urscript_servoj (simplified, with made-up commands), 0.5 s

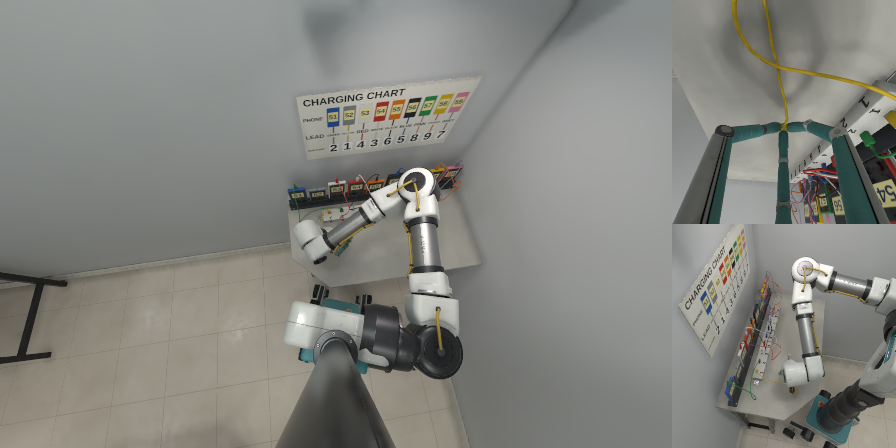R joints 94 -4 -119 124 80 -94 127, 354 26 55, 27 -44 -86, 96 11 24, 5, tips 0 -11 199, 8 5 199, -6 2 198. Torso joints 429. Base. Camera 38 9 1078, 35 7 -93, 20 -98 0
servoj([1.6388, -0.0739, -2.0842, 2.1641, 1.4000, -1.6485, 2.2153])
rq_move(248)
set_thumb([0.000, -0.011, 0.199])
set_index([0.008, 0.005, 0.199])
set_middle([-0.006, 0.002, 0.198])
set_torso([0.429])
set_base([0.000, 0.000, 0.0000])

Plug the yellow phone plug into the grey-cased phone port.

servoj([1.7391, -0.0531, -2.1988, 2.3554, 1.0609, -1.5183, 1.8655])
rq_move(255)
set_thumb([0.000, -0.005, 0.197])
set_index([0.004, -0.001, 0.197])
set_middle([-0.005, 0.001, 0.198])
set_torso([0.422])
set_base([0.000, 0.000, -0.0003])
